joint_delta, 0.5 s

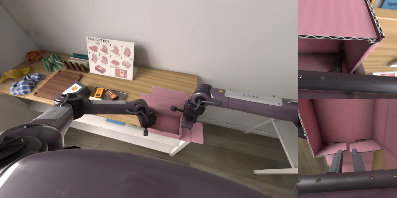R joints 83 36 -109 105 -68 -11 71, 404 -134 931, 1 0 -100, 100 -6 1, 20. L joints 50 32 -88 103 -59 -71 -38, 446 96 893, 56 14 -82, -6 99 13, 19. Torso joints 853. Base. Head 12 55. Camera 116 16 1554, 56 12 -82, 21 -98 0

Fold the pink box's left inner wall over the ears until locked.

R493497493492506495493501 L522488435475577493480497 T497 B500500500
